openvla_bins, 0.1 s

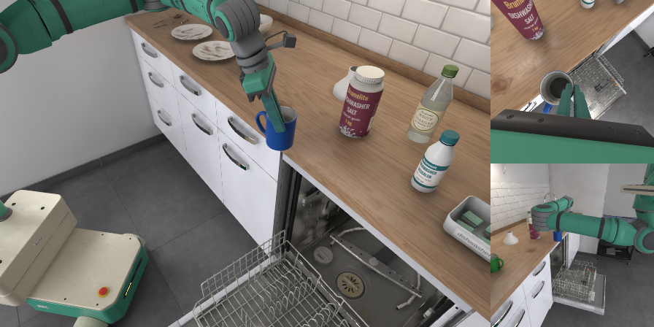R 87 -97 782, 38 71 60, -19 69 -70, 8. Camera 1511, -1 -72 -69

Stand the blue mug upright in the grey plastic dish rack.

119 144 125 129 122 124 0
